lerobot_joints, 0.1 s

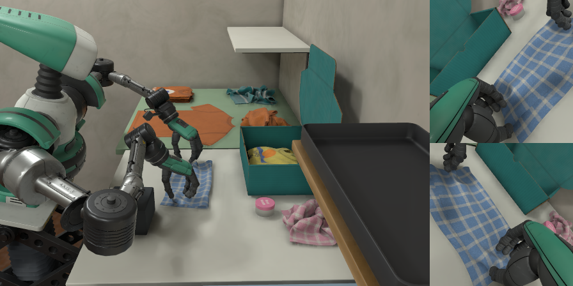R joints 90 39 -82 134 46 -84 70, 419 -1 830, -1 -1 -100, 92 39 -1, 28, tips 15 25 125, 21 68 126, 4 69 126, -12 69 121, -28 71 110. L joints 59 93 -51 141 66 -52 35, 428 234 829, 0 -1 -100, -93 37 0, 29, tips 15 -25 124, 21 -69 125, 4 -69 125, -12 -69 121, -27 -71 110. Torso joints 146. Base. Camera 502 -1009 1418, 2 92 -40, 100 -2 0
{"right_j1.pos": 89.8, "right_j2.pos": 39.1, "right_j3.pos": -82.1, "right_j4.pos": 133.9, "right_j5.pos": 46.3, "right_j6.pos": -84.1, "right_j7.pos": 69.9, "right_grip.pos": 29, "right_thumb_x.pos": 15.2, "right_thumb_y.pos": 25.2, "right_thumb_z.pos": 124.8, "right_index_x.pos": 20.5, "right_index_y.pos": 68.0, "right_index_z.pos": 125.9, "right_middle_x.pos": 4.3, "right_middle_y.pos": 68.8, "right_middle_z.pos": 125.6, "right_ring_x.pos": -12.2, "right_ring_y.pos": 68.8, "right_ring_z.pos": 121.4, "right_little_x.pos": -27.6, "right_little_y.pos": 71.5, "right_little_z.pos": 109.5, "left_j1.pos": 58.8, "left_j2.pos": 93.4, "left_j3.pos": -50.6, "left_j4.pos": 141.2, "left_j5.pos": 66.1, "left_j6.pos": -51.8, "left_j7.pos": 35.4, "left_grip.pos": 30, "left_thumb_x.pos": 15.2, "left_thumb_y.pos": -25.1, "left_thumb_z.pos": 124.1, "left_index_x.pos": 20.6, "left_index_y.pos": -68.6, "left_index_z.pos": 125.0, "left_middle_x.pos": 3.8, "left_middle_y.pos": -68.7, "left_middle_z.pos": 125.1, "left_ring_x.pos": -12.4, "left_ring_y.pos": -69.1, "left_ring_z.pos": 121.3, "left_little_x.pos": -27.3, "left_little_y.pos": -71.1, "left_little_z.pos": 109.7, "t1.pos": 146.3, "forward.pos": 0.0, "left.pos": 0.0, "turn_left.pos": 0.0}

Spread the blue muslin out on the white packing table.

{"right_j1.pos": 88.5, "right_j2.pos": 39.4, "right_j3.pos": -83.3, "right_j4.pos": 133.7, "right_j5.pos": 44.1, "right_j6.pos": -83.1, "right_j7.pos": 69.9, "right_grip.pos": 29, "right_thumb_x.pos": 15.3, "right_thumb_y.pos": 25.0, "right_thumb_z.pos": 124.8, "right_index_x.pos": 20.6, "right_index_y.pos": 67.9, "right_index_z.pos": 125.9, "right_middle_x.pos": 4.3, "right_middle_y.pos": 68.7, "right_middle_z.pos": 125.7, "right_ring_x.pos": -12.2, "right_ring_y.pos": 68.7, "right_ring_z.pos": 121.4, "right_little_x.pos": -27.5, "right_little_y.pos": 71.3, "right_little_z.pos": 109.5, "left_j1.pos": 57.4, "left_j2.pos": 93.0, "left_j3.pos": -51.9, "left_j4.pos": 140.9, "left_j5.pos": 63.4, "left_j6.pos": -50.5, "left_j7.pos": 36.3, "left_grip.pos": 30, "left_thumb_x.pos": 15.3, "left_thumb_y.pos": -24.8, "left_thumb_z.pos": 124.2, "left_index_x.pos": 20.6, "left_index_y.pos": -68.7, "left_index_z.pos": 125.0, "left_middle_x.pos": 3.8, "left_middle_y.pos": -68.0, "left_middle_z.pos": 125.8, "left_ring_x.pos": -12.4, "left_ring_y.pos": -69.0, "left_ring_z.pos": 121.3, "left_little_x.pos": -27.3, "left_little_y.pos": -70.9, "left_little_z.pos": 109.6, "t1.pos": 146.3, "forward.pos": 0.1, "left.pos": -0.1, "turn_left.pos": 0.0}
